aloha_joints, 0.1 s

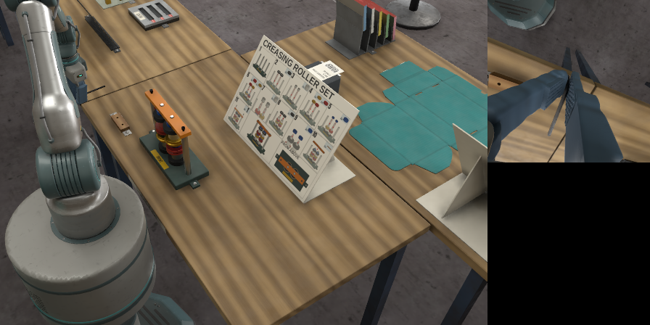R joints -60 26 115 0 39 64, 274 416 73, 0 0 -100, 8 100 0, 4. Torso joints 158. Base. Camera -264 -873 1111, 49 50 -71, 71 -70 0
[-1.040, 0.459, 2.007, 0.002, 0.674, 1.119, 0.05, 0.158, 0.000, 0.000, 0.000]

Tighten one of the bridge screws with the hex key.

[-0.968, 0.347, 2.109, 0.002, 0.695, 0.776, 0.00, 0.158, 0.000, 0.000, 0.000]
